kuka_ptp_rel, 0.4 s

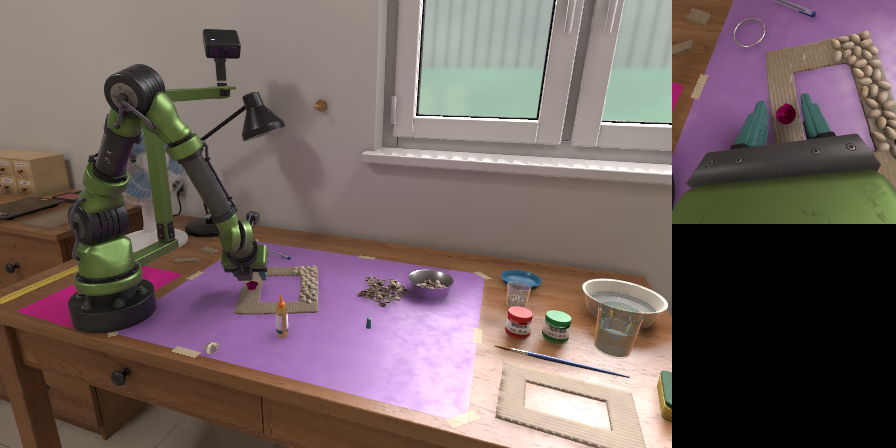R joints 15 30 30 134 38 46 23, 226 204 43, -27 65 -71, 93 38 0, 46. Camera 755 -638 502, -33 89 -32, 94 35 0

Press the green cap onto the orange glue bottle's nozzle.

PTP_REL {A1 2.65, A2 -11.07, A3 -2.08, A4 -4.62, A5 -2.27, A6 10.58, A7 9.49}
GRIP(43.4)
